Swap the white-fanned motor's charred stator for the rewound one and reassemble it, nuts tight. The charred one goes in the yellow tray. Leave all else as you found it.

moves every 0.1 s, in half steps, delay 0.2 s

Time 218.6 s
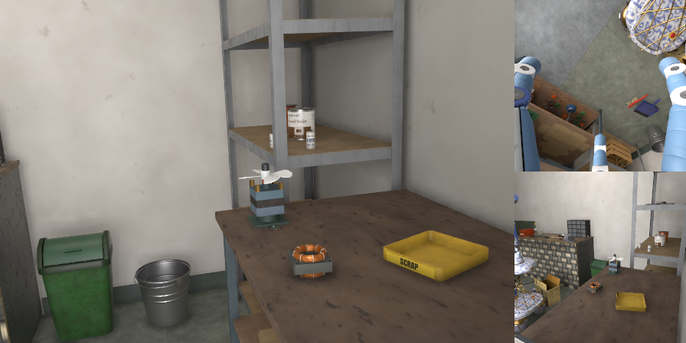C513 R335560405500600500461500592142t500418647i571541647m429541647e258488434

hold
R500496500
R500484500e500484500
R500468500e500468500
R500456500e500458500
R500448500e500458502
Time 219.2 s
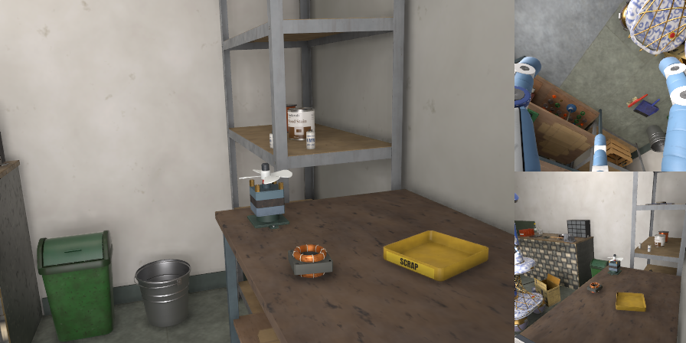C513 R335557405500600500461500592142t500418647i571541647m429541647e258484434

R500450500e500458500
R500456500e500458500
R500458500e500458500
R500458500e500458500
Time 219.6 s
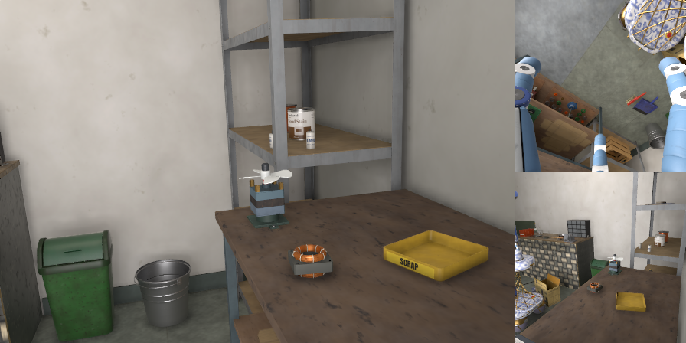C513 R335547405500600500461500592142t500418647i571541647m429541647e258476434

R500460500e500458500
R500458500e500458500
R500458500e500458500
R500460500e500458500
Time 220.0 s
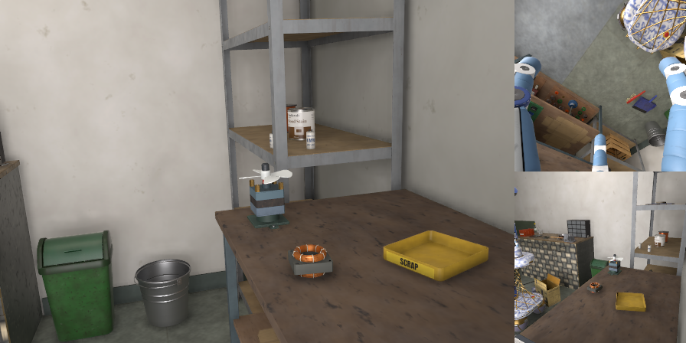C513 R335538405500600500461500592142t500418647i571541647m429541647e258467434

R500468500e500458498
R500480500e500468498
hold
hold
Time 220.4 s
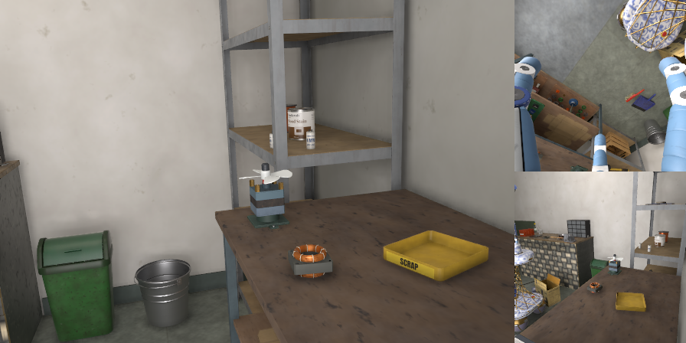C513 R335531405500600500461500592142t500418647i571541647m429541647e258458433

hold
hold
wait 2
B503500500
B506499499
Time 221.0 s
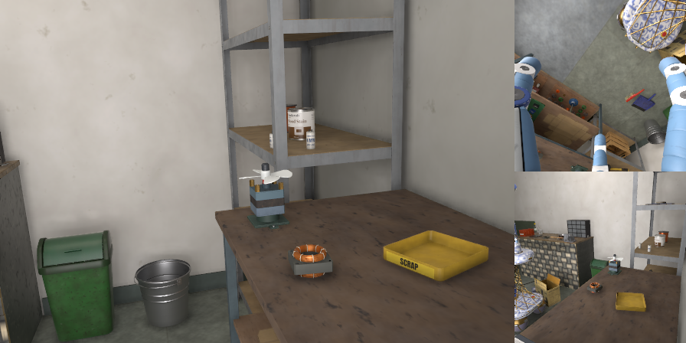C513 R335531405500600500461500592142t500418647i571541647m429541647e258458434

B510498499
B513498498
B516498498
B519497497
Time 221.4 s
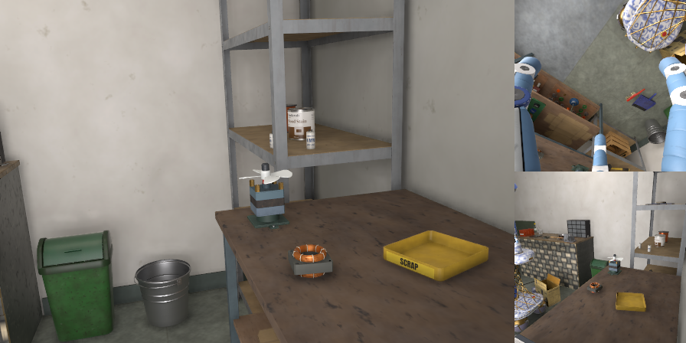C513 R338531406500600500461500592142t500418647i571541647m429541647e262458434

B522496497
B524496497
B527496497
B531496496
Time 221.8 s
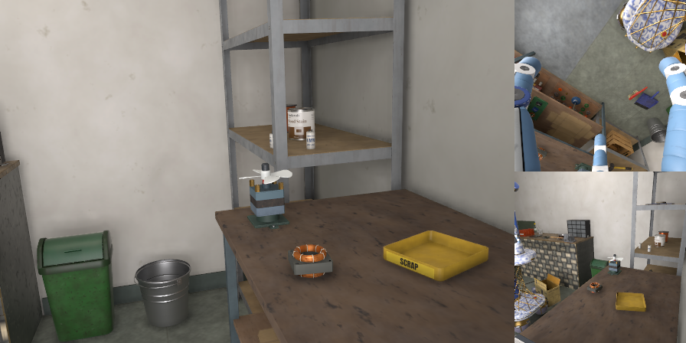C513 R347531407500600500462500592142t500418647i571541647m429541647e271458436

B534495496
B535494496
B537494495
B540494495
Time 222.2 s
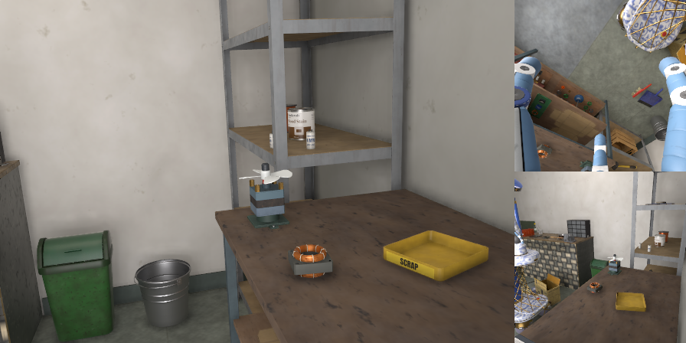C513 R360531409500600500463500593142t500418647i571541647m429541647e284458439

B543494495
B545493494
B546492494
B547492494
